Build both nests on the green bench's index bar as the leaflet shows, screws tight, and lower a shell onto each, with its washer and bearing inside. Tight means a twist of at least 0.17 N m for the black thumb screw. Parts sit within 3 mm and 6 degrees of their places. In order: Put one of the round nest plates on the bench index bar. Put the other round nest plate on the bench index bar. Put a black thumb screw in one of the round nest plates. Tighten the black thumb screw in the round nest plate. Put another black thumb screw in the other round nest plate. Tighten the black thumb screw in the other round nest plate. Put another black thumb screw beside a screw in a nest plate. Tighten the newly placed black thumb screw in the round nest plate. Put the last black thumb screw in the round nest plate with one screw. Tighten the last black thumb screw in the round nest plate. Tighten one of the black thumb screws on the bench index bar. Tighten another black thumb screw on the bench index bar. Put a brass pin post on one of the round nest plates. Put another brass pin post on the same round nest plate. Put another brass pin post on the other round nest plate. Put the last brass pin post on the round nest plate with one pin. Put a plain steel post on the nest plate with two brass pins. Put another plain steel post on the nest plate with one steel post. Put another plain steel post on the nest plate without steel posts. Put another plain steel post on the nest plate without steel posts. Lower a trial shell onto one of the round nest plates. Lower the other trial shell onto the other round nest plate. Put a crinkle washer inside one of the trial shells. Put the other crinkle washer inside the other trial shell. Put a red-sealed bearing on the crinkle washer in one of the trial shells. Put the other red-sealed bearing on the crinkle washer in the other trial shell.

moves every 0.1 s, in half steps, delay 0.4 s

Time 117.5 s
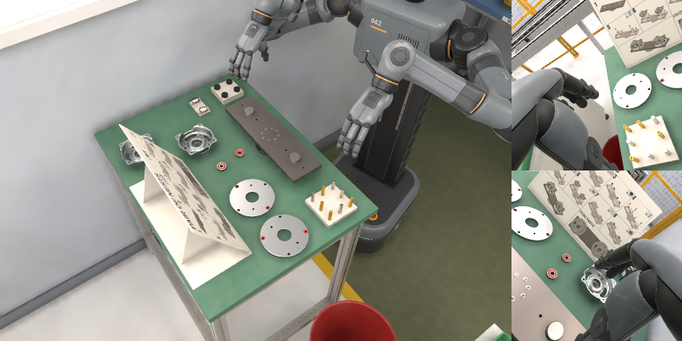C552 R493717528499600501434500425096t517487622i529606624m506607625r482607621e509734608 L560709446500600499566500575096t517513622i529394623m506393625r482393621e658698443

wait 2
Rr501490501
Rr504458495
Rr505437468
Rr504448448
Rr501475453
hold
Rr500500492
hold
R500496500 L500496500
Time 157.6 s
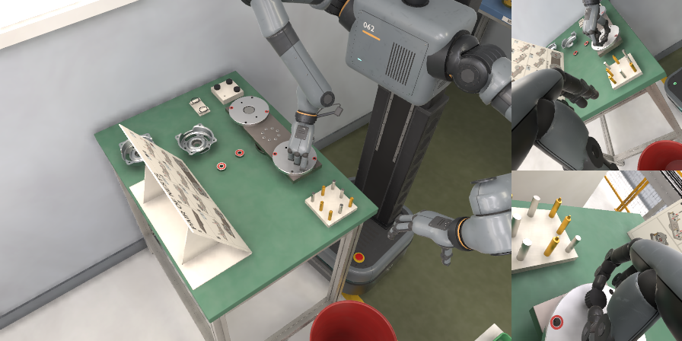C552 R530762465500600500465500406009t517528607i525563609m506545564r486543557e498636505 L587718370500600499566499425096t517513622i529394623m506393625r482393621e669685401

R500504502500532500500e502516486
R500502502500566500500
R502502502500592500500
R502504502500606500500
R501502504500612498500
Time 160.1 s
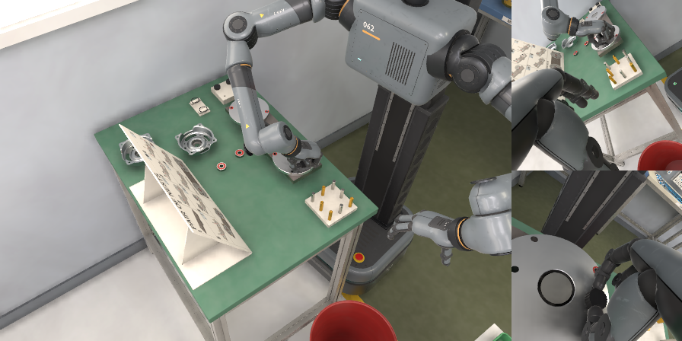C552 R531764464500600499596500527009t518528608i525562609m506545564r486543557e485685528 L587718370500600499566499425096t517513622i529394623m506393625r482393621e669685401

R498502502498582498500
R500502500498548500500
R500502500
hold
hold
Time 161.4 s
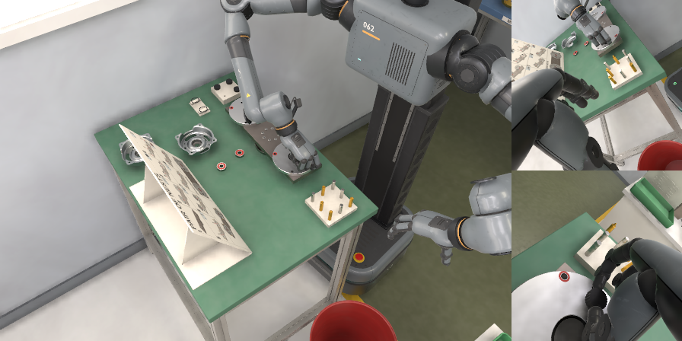C552 R530764464499600499567499426010t517527608i525563609m506545564r486543557e483677553 L587718370500600499566499425096t517513622i529394623m506393625r482393621e669685401

R504498499500390500500t500498499m500500506r500497507
R504498501500388500500m500500506r500498507
R504500503502388502500t500501500m500500506r500499505
R504500503502388502500r500500503
R502500502502388502500m500500503e523480404
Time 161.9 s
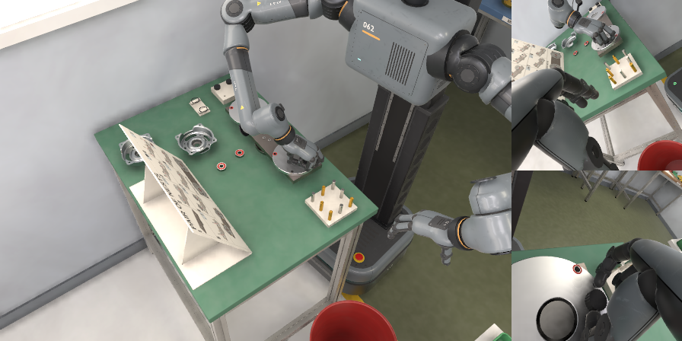C552 R530764464500600498598500479019t517522608i526569609m506544566r487542558e483684543 L587718370500600499566499425096t517513622i529394623m506393625r482393621e669685401

R499500504500388502500
R499500504500388502500m500500501
R499500504500388502500
R497500506499386504500
R497498506499388504500
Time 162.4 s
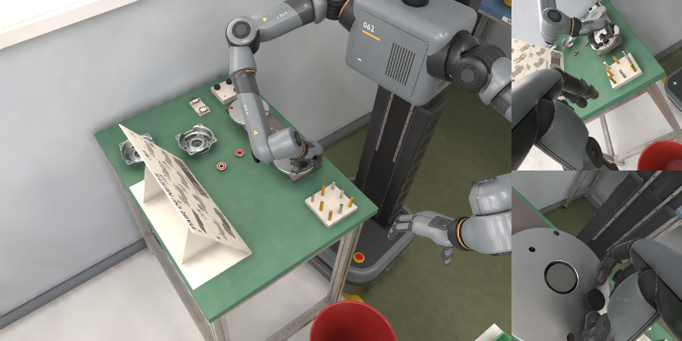C552 R532764465502600499567500574019t517522608i526570609m506544574r487540566e487684517 L587718370500600499566499425096t517513622i529394623m506393625r482393621e669685401

R495498503500388502500
R496500501500388502500
R496500501500386502500
R496500501500390502500
R496500501500390502500
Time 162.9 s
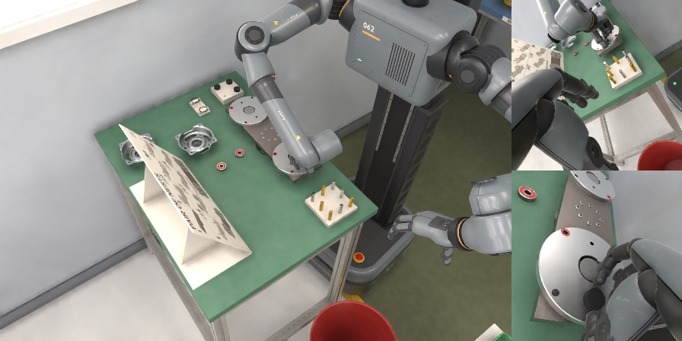C552 R531764466502600499469501595019t517522608i526570609m506544575r487540566e494676501 L587718370500600499566499425096t517513622i529394623m506393625r482393621e669685401

R496498499498388500500
R496498499500390500500
R496500499500390500500e502432516
R496500497500390500500
R499498496500392500500
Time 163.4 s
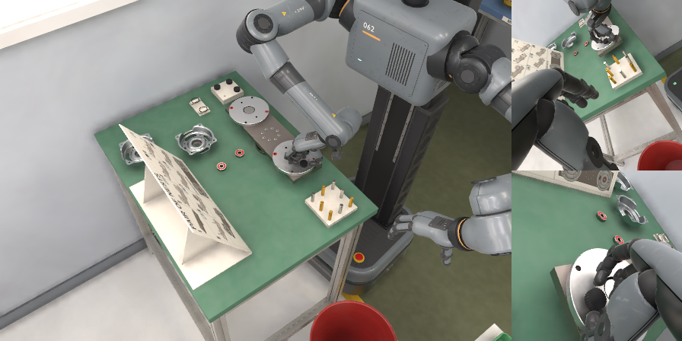C552 R530764466500600500402500520019t517522608i526570609m506544575r487540566e497663496 L587718370500600499566499425096t517513622i529394623m506393625r482393621e669685401

R500498498498404500500
R500498500498420498500
R498500500500454498500
R498500500500486500500
hold
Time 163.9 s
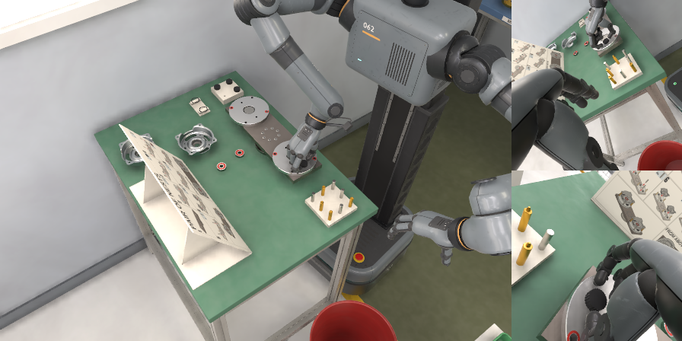C552 R530764465500600501433500426019t517522608i526570609m506544575r487540566e497645502 L587718370500600499566499425096t517513622i529394623m506393625r482393621e669685401

hold
R500502498t501503500i500497500
R500504498t500505500i499495500
R500504500
Rt500503500i500495500
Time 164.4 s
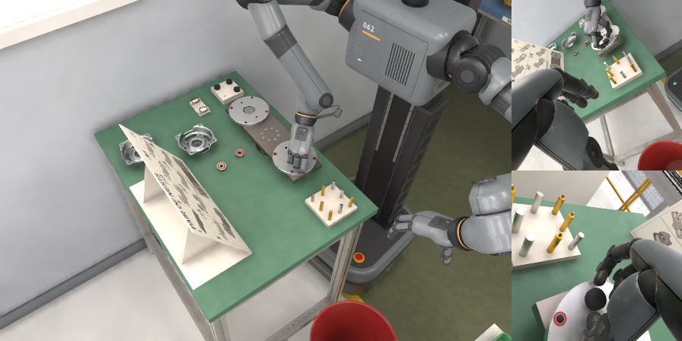C552 R530764465500600500466500406019t517522608i526570609m506544575r487540566e497639506 L587718370500600499566499425096t517513622i529394623m506393625r482393621e669685401

Rt500499500i499495500
R498500500500506500500t500497500i499495500
R498500500500532500500t500499499i500499499e502514486
R500500502500564500500t501503499i500497498m500500498r500500499
R501500504500590500500t501507498i500495497m500500497r500500497
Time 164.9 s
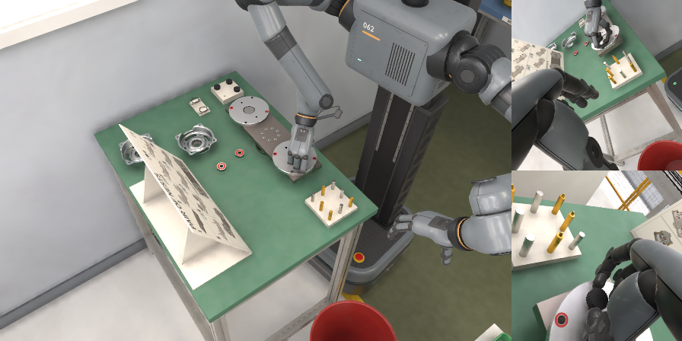C552 R530764465500600500466500406012t517526608i526565609m506544575r487540566e497640505 L587718370500600499566499425096t517513622i529394623m506393625r482393621e669685401

R501500504500606500500t501507498i500494497
R501500504500610500500t501508498i500492497m500500497r500500497
R503502505500610500500m500500497r500500497e506564475
R504502503500610500500m500500497
R504502503502610500500m500500497r500500497
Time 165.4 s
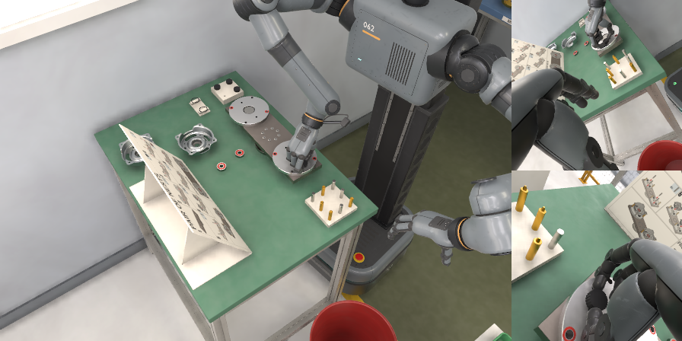C552 R530764465500600500430500429010t517526607i525562609m506544573r487540565e496647502 L587718370500600499566499425096t517513622i529394623m506393625r482393621e669685401

R506502503502610498500m500500497r500500497
R506502501500610498500
R506502501500610500500m500500497r500501498
R506502501500610500500
R504502499498610500500
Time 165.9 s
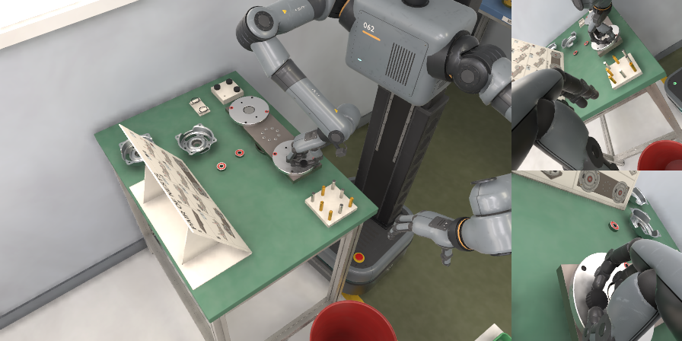C552 R530764466500600500403500525009t517527608i525562609m506544569r487540561e497664496 L587718370500600499566499425096t517513622i529394623m506393625r482393621e669685401

R504502499498608500500m500501498r500501499
R504500499498610500500
R503500496498610500500
R503502496498610500500
R501500496498610500500
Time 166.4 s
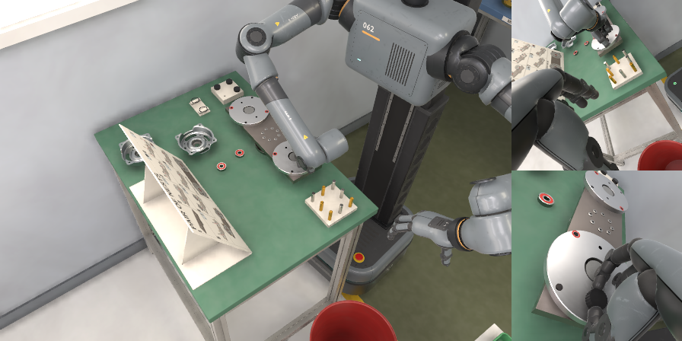C552 R531764466500600500474500597009t517528608i525563609m506544565r487541558e494678502 L587718369500600499566499425096t517513622i529394623m506393625r482393621e669685401

R501500496500610500500
R501500496500610500500
R498500498498612500500
R498500498498612500500
R498500498500610500500
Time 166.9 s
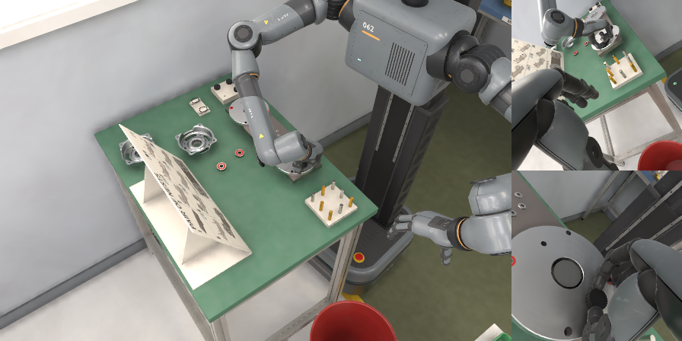C552 R531765465500600499571500571010t517528608i525562609m506545563r487542557e487686519 L587718370500600499566499425096t517513622i529394623m506393625r482393621e669685401

R496500497500610500500
R496500499498598500500
R498500500498580500500
R498500500500546500500
R500500498
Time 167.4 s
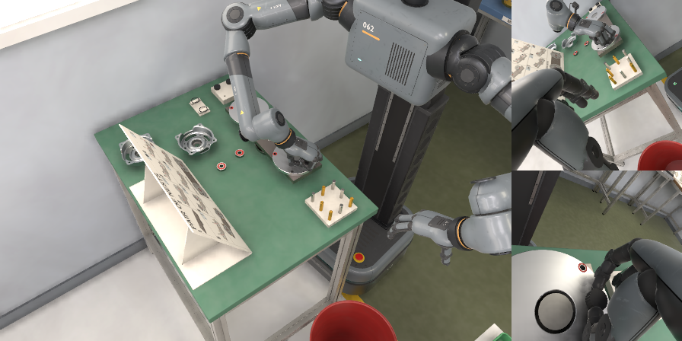C552 R530764464499600499597500475010t517527608i525562609m506545563r487542557e484686544 L587718370500600499566499425096t517513622i529394623m506393625r482393621e669685401

R500500498
hold
Rt502505498i500494497
Rt501502499i500498499
R500498498t500499500i500501500
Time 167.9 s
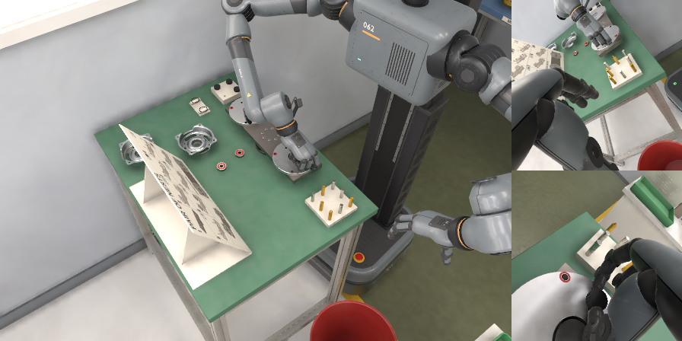C552 R530764464499600499567500426010t516527608i525562609m506545563r487542557e484680554 L587718370500600499566499425096t517513622i529394623m506393625r482393621e669685401

Rt500498500i500501500
R500498498500494500500t500498500i500502500
R500498498500468500500t500497500i500502499
R502498500500436500500t500495500i501507500m500500502r500499501
R504498501500410500500t500494500m500499505r500499505
R504500501500396500500t501498499m500498507
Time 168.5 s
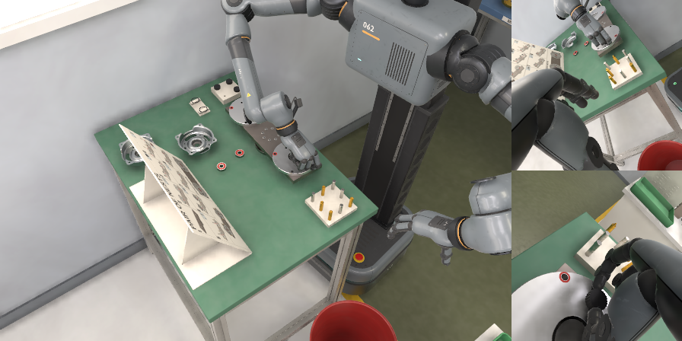C552 R530764464499600499567500426012t516526608i525564610m506545563r487542557e484680554 L587718370500600499566499425096t517513622i529394623m506393625r482393621e669685401

R504500499500390500500t501501500m500499508r500499506e501510403
R504500501502388500500t501502500m500500506r500499505
R504498503502388502500
R503500505502390502500m500500502r500500503
R501500504502388502500
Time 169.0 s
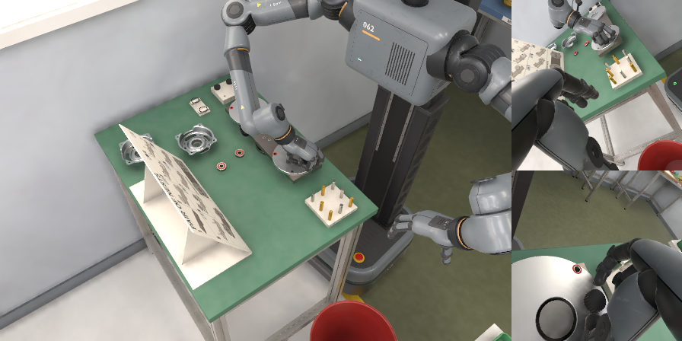C552 R530764464500600498598500479021t516520608i526570609m506544568r487541561e484686544 L587718370500600499566499425096t517513622i529394623m506393625r482393621e669685401

R499500504502388502500m500500501
R499500504500386502500
R499500504500388502500
R497500504499388504500
R497500506499388504500
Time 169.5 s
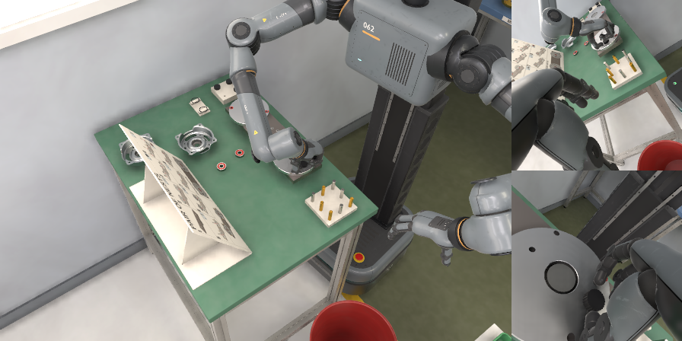C552 R531764465501600498567500574019t517522608i526571609m506544574r487540567e487685518 L587718370500600499566499425096t517513622i529394623m506393625r482393621e669685401

R495500503500388502500
R495500503500388502500
R496500501500388502500
R496500501500390502500
R496498501500390500500
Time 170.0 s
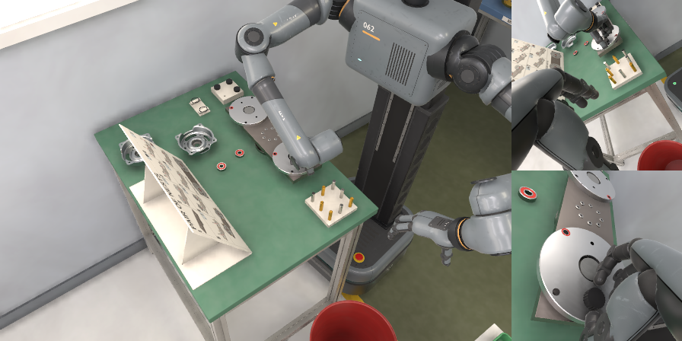C552 R531764466502600499469501595019t517522608i526571609m506544575r487540567e494678502 L587718370500600499566499425096t517513622i529394623m506393625r482393621e669685401

R496498499500390500500
R496500499500390500500e501434510
R496500499500390500500
R498498498500390500500
R498498498498392500500
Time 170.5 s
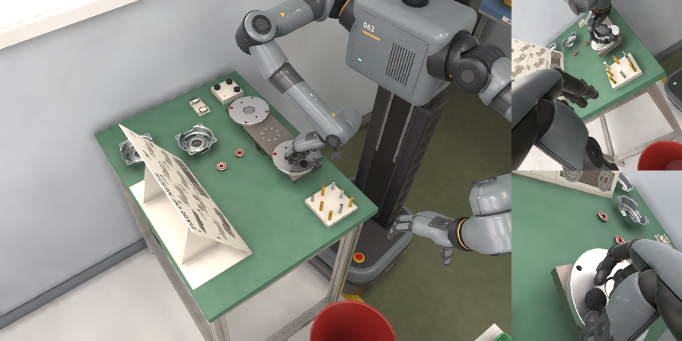C552 R530764466501600500402501520019t517522608i526571609m506544575r487540567e496664498 L587718370500600499566499425096t517513622i529394623m506393625r482393621e669685401

R498498498498404500500e502440529
R498498498500422500500
R498500500500456500500
R500500500
R500500500500498498500
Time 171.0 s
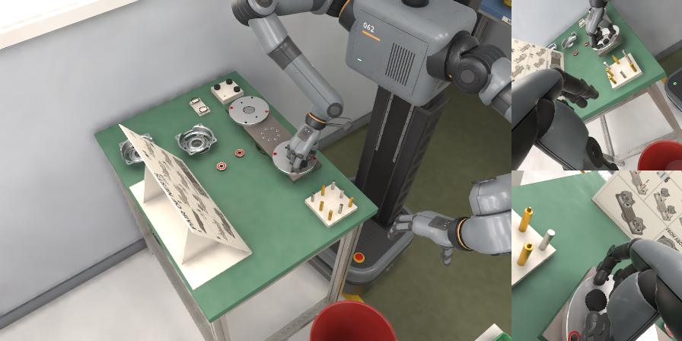C552 R530764465500600500433500425019t517522608i526571609m506544575r487540567e495646503 L587718370500600499566500425096t517513622i529394623m506393625r482393621e669685401

hold
hold
R500502500t500503500i500497500
R500506498t500505500i500494500
hold
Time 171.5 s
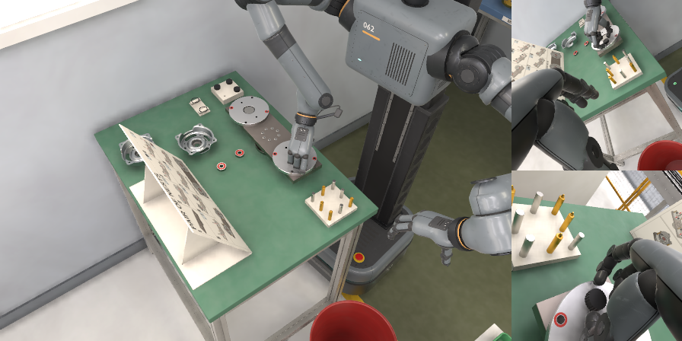C552 R530764465500600500466500406019t517522608i526571609m506544575r487540567e496640507 L587718370500600499566499425096t517513622i529394623m506393625r482393621e669685401

Ri500494499
Rt500497500i500495500
R500500500500506500500i500495500
R500500502500534500500t500500499i500499499
R499500504500564500500t501504498i500497497m500500498r500500498
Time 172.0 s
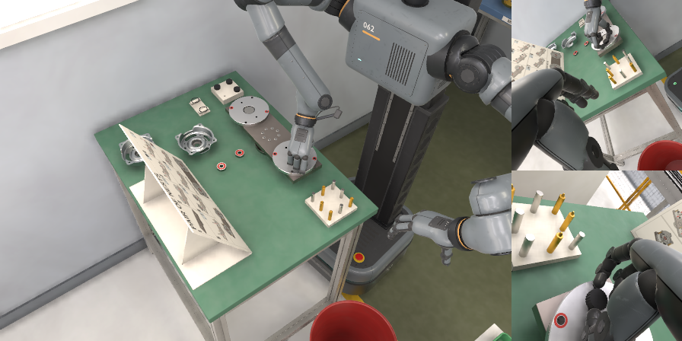C552 R530764465500600500466500406013t517525608i526566609m506544575r487540567e496640506 L587718370500600499566499425096t517513622i529394623m506393625r482393621e669685401

R499500504500590500500t501508497i500495496m500500497r500500497
R501500504500604502500i500494497
R503500505500610502500t500507498i499492497m500500497r500500497
R504500503500610500500m500500497r500500497e506566475
R504500503500608498500m500500497r500500497
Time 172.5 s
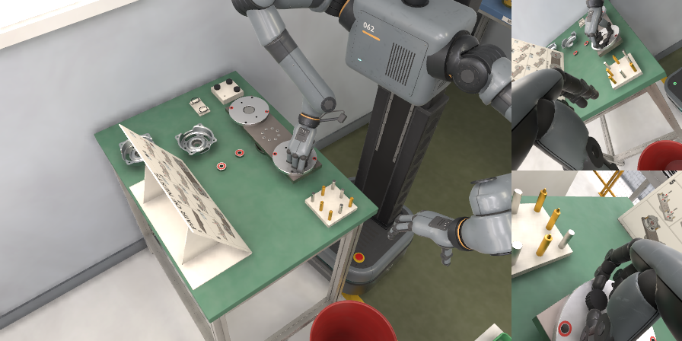C552 R530764465500600500444500417012t517525607i525562609m506544575r487540567e495644505 L587718370500600499566499425096t517513622i529394623m506393625r482393621e669685401

R504502503500610500500m500500497r500500497
R504502503502610500500
R506500501500612498500m500500497r500501497
R506502501500610498500
R506502501500610500500t502505498m500500497r500501498
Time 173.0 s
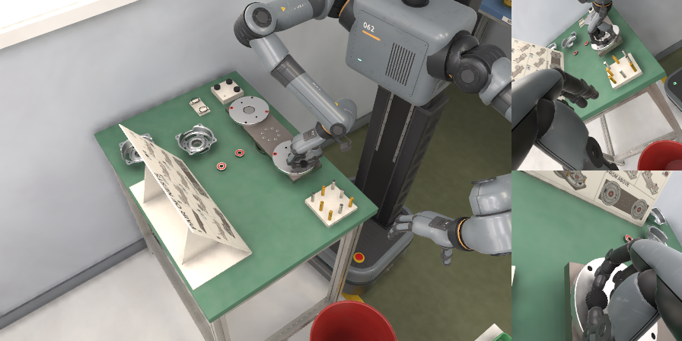C552 R530764466500600500400500504009t516527608i525563609m506544570r487540562e496663498 L587718369500600499566499425096t517513622i529394623m506393625r482393621e669685401

R506500499498610500500
R504500499498612500500m500501498r500501499
R502502498498610500500
R503500496498610500500
R503500496498612500500
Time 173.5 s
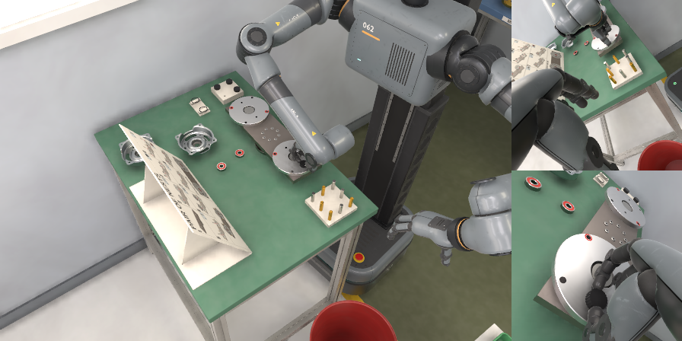C552 R531765466500600500454500589009t517527608i525563609m506544566r487541558e495678500 L586718370500600499566499425096t517513622i529394623m506393625r482393621e669685401

R501500496498612500500
R500500498500610500500
R500500498500610500500
R498500498498610500500
R498500498498612500500
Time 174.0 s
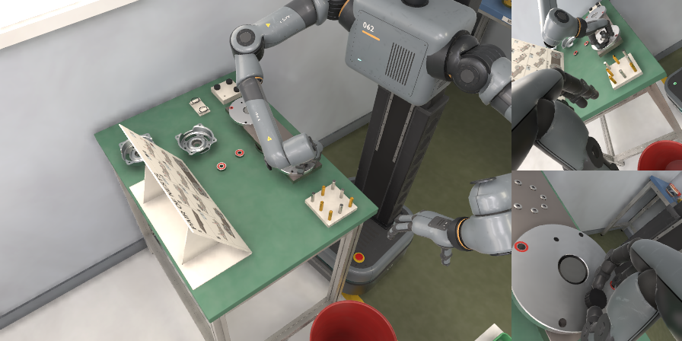C552 R531765465500600499554500584010t518527608i525563609m506545564r487542557e489687515 L587718370500600499566499425096t517513622i529394623m506393625r482393621e669685401

R498500500500610500500
R498500500500608500500
R498500500500598500500
R498500500498580500500e498462544
R500500500498546500500
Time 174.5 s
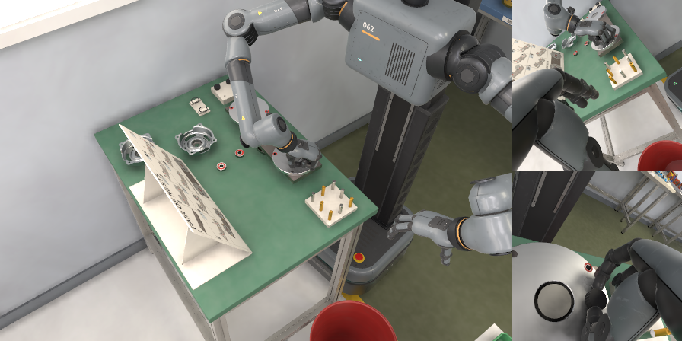C552 R530765464500600499600500495010t518527608i525562609m506545564r487542557e485689540 L587718370500600499566499425096t517513622i529394623m506393625r482393621e669685401

hold
hold
hold
Rt501504498i500494497
R500498500t500502499i500498499
